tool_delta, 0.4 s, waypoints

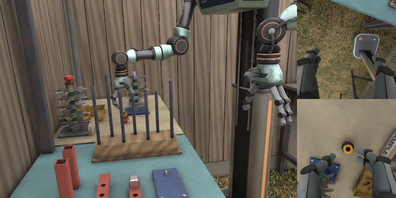R -143 323 1142, 1 100 0, -89 1 -45, 51, tips 0 -36 146, 12 32 146, -12 32 146. L 337 234 666, 0 100 1, -36 0 93, 126, tips 0 75 145, 12 -74 147, -12 -74 147. Base. Camera 422, -1 25 97, 100 5 0

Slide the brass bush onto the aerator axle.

R501503505499500500497t500503500i500501500m500501500 L500500500 B500499500
